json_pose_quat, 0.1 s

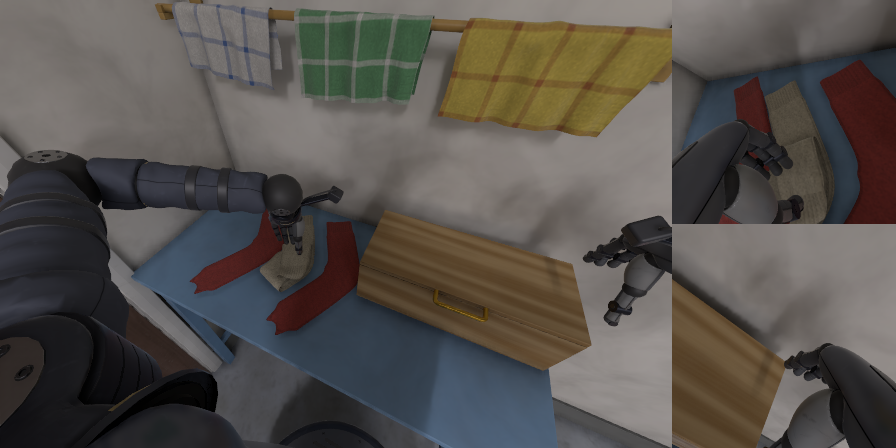R 499 -259 233, 0 0 -100, 100 0 0, 96, tips 15 -12 123, 21 106 124, 4 106 125, -13 107 122, -28 104 102. L 464 299 93, -15 -13 -98, -76 -62 20, 30, tips 15 -25 124, 21 -69 126, 4 -69 125, -12 -70 121, -28 -72 110. Base. Head 25 45. Camera 124 34 587, 64 30 -71, 42 -91 0
{"right": {"position": [0.499, -0.259, 0.233], "rotation": [0.000, -0.707, -0.707, 0.000], "gripper": 0.096, "thumb": [0.015, -0.012, 0.123], "index": [0.021, 0.106, 0.124], "middle": [0.004, 0.106, 0.125], "ring": [-0.013, 0.107, 0.122], "little": [-0.028, 0.104, 0.102]}, "left": {"position": [0.464, 0.299, 0.093], "rotation": [0.090, 0.900, -0.425, -0.043], "gripper": 0.030, "thumb": [0.015, -0.025, 0.124], "index": [0.021, -0.069, 0.126], "middle": [0.004, -0.069, 0.125], "ring": [-0.012, -0.070, 0.121], "little": [-0.028, -0.072, 0.110]}, "base": [0.000, 0.000, 0.000], "head": [0.435, 0.787]}

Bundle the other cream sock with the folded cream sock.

{"right": {"position": [0.500, -0.260, 0.233]}, "left": {"position": [0.475, 0.308, 0.093], "rotation": [0.073, 0.894, -0.441, -0.036], "index": [0.021, -0.069, 0.125], "ring": [-0.013, -0.070, 0.121], "little": [-0.029, -0.072, 0.110]}}
